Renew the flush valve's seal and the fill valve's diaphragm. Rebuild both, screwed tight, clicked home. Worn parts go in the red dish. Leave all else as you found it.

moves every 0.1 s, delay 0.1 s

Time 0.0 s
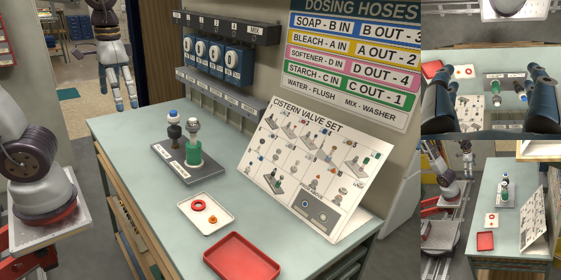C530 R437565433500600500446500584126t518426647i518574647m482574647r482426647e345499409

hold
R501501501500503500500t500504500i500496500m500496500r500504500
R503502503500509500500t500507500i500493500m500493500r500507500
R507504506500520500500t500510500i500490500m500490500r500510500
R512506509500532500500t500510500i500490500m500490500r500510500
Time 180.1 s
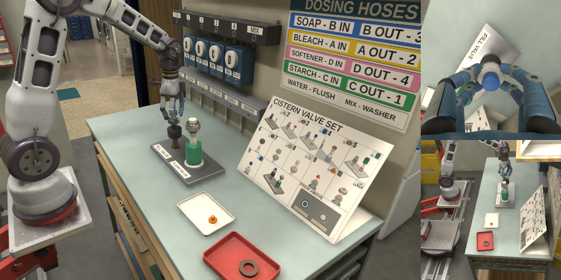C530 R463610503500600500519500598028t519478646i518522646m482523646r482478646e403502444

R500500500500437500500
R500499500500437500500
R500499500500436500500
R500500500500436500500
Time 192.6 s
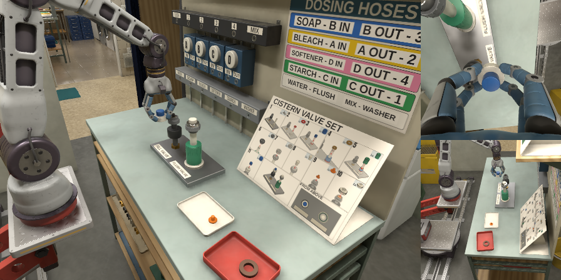C530 R451607489500600500408500462028t519478646i518523646m482523646r482478646e391497432

R474551472500510500500t499513496i501482494m501482493r501519493
R478554476500510500500i502482494m501482493r502519493
R485555483500509500500i502482494m502482493r502519493
R490552489500508500500i502482494m502482494r502519494
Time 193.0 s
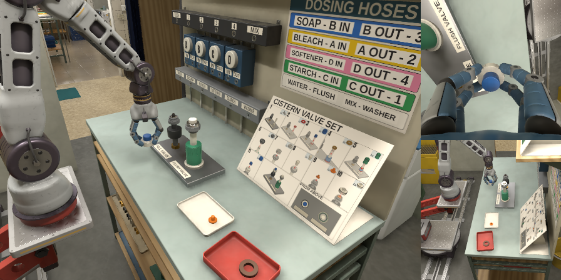C530 R440627477500600500403500475028t519478646i518522646m482523646r482478646e392497432

R495542494500506500500i502481494m502482494r502519494
R498531497i502481494m502482494r502519494
R500518500500501500500i502482494m502482493r502519493
R500510501t499510497i501486496m501486495r501514495
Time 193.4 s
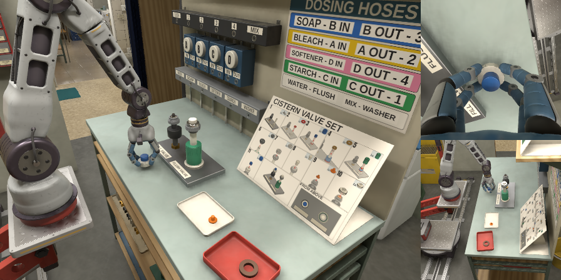C530 R438645474500600500401500483028t519478646i518522646m482523646r482478646e402501441

Rt500503499i500495499m500495499r500505499
R500501500t500499500i500501500m500501500r500499500
hold
Rt500499500
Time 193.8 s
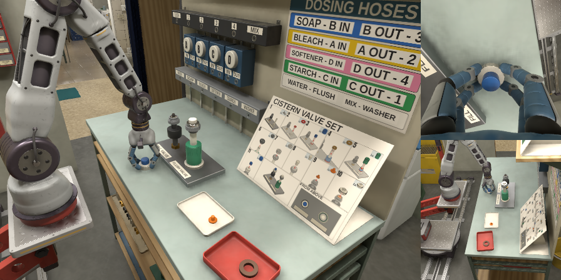C530 R438647474500600500401500483030t519477646i518524646m482524646r482476647e404502443

Ri500501500m500501500r500499500
Rt500497500i500503500m500503500r500497500
Rt499494500i500506500m500506500r500494500
Rt499493500i500507500m500507500r500493500
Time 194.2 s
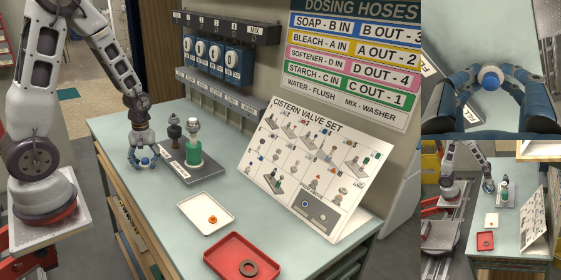C530 R438647474500600500401500483035t519475646i518526646m482526646r482474647e404502443

Rt499496500i500504500m500504500r500496500
Rt500499500i500501500m500501500r500499500
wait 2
R500494500
R500487500500501500500t500501500i500499500m500499500r500502500
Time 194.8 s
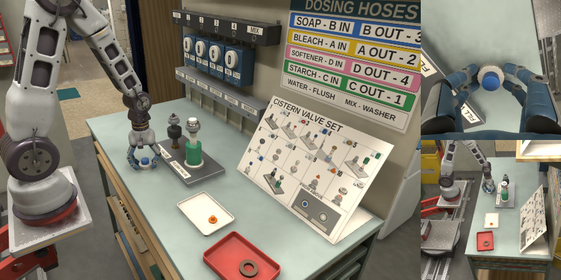C530 R438647474500600500401500483045t519470646i518531646m482531646r482470647e404502443

R500474500500504500500t500505500i500495500m500496500r500505500
R501464501500509500500t500508500i500492500m500492500r500509500
R505451505500513500500t500510500i500489500m500489500r500510500
R510445511500516500500t500505500i500496500m500494500r500505500
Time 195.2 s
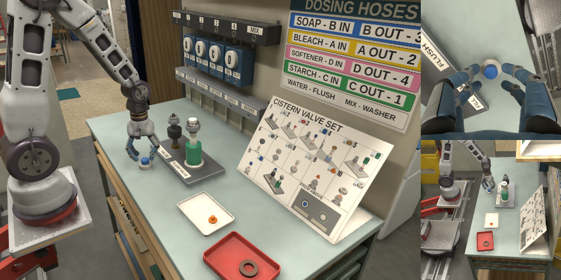C530 R438636474500600500400500491034t519476646i518525646m482526646r482475647e397499436

R516443519500517500500t500504500i500496500m500496500r500505500
R521447525500518500500t500502499i500497499m500497499r500504499
R528453532500518500500t500510496i500485495m500486495r500515494
R532459537500518500500t500501500i500498500m500498500r500501500
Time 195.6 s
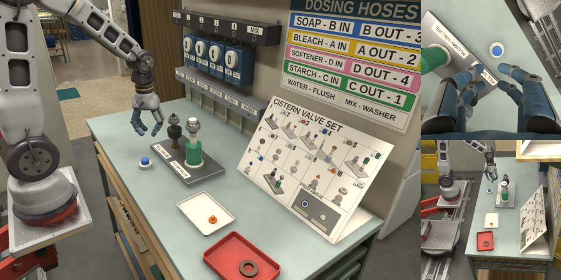C530 R444613482500600500401500515022t519481646i518520646m482520646r482482646e388496429

R536467542500517500500t500504499i500494498m500494498r500507498
R537475544500517500500t500509498i500488496m500488496r500512496
R535488541500515500500t500497502i500504502m500504502r500495502
R529499535500513500500t500495502
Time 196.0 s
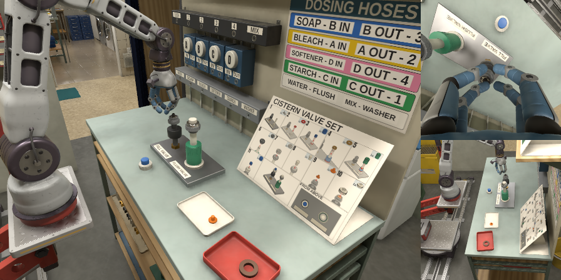C530 R458600499500600500408500538003t519489644i518509643m482509642r482493643e395499436

R519507522500509500500
R510511511500506500500
R503508503
hold
